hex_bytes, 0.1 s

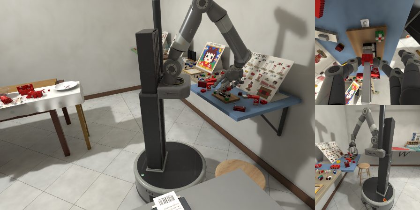R 471 551 1311, -8 90 44, -98 1 -19, 27, tips 0 -27 175, 30 95 176, 0 23 178, -30 95 176. Base. Camera 1427, -3 45 89, 100 7 0

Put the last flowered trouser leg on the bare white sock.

81E80483F800800800EC7800800800800800800800800800800800800800800800
